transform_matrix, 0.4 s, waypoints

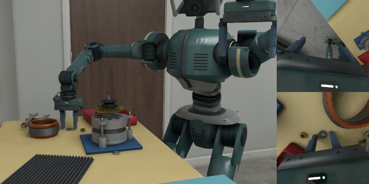R 404 -409 18, 0 0 -100, 55 -84 0, 42. L 455 352 356, 0 0 -100, 0 -100 0, 110. Base. Camera 1206 612 381, -77 -61 -17, -62 78 1
right matrix: 0.837 0.548 0.004 0.404 0.548 -0.837 0.003 -0.409 0.005 0.000 -1.000 0.018; gripper: 0.042
left matrix: 1.000 0.001 0.000 0.455 0.001 -1.000 0.000 0.352 0.000 0.000 -1.000 0.356; gripper: 0.110
base: 0.000 0.000 0.000

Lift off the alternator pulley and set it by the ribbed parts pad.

right matrix: 0.836 0.548 0.007 0.405 0.548 -0.836 0.002 -0.380 0.007 0.002 -1.000 0.115
